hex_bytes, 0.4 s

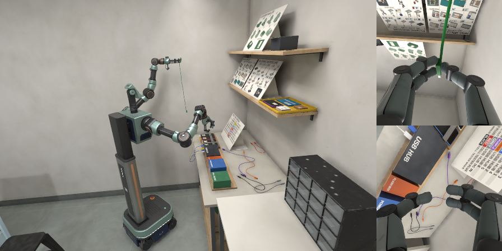R 151 671 1634, 37 90 24, 62 -43 65, 21, tips 0 -20 130, 12 19 131, -12 18 130. L -92 78 1983, 100 3 -4, 4 0 100, 3, tips 0 10 145, 12 -10 146, -12 -10 147. Base. Camera 1800, -3 35 93, 100 8 0

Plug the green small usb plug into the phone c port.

8047FF7FC800800800D4A8008008008008008008008008008008037F9800800800FFF800800800800800800800800800631ACFAB1
